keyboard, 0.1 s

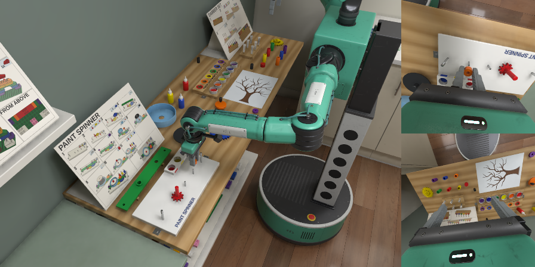R 372 691 1671, 0 100 0, -45 0 -89, 110. L -29 954 872, 0 100 0, -44 0 -90, 20. Base. Camera 1050, 0 68 73, 100 0 0

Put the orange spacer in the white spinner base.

L> f3 s1 x20
